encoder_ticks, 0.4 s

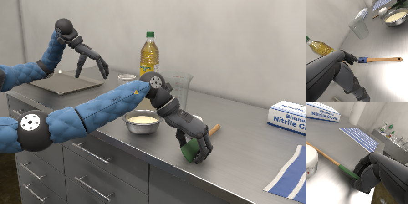R joints 103 -1 -50 33 25 -80 58, 827 -132 16, 11 10 -99, 86 -51 4, 18, tips 17 30 122, 25 61 122, 6 67 123, -14 66 120. L joints 82 71 -22 122 80 -107 39, 484 376 104, 0 0 -100, -100 0 0, 96, tips 17 13 122, 29 -106 123, 6 -107 125, -18 -107 121. Torso joints 182. Camera 656 -827 400, 7 94 -32, 100 -7 3
3219,2037,1479,2419,2335,1136,2707,18,17,30,122,25,61,122,6,67,123,-14,66,120,2976,2850,1796,3440,2961,832,2497,96,17,13,122,29,-106,123,6,-107,125,-18,-107,121,182

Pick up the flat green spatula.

3163,2119,1487,2604,2344,1055,2723,0,18,38,121,24,49,120,6,59,122,-14,58,121,2977,2851,1797,3441,2962,831,2498,96,17,13,122,29,-106,123,6,-107,125,-18,-107,121,182
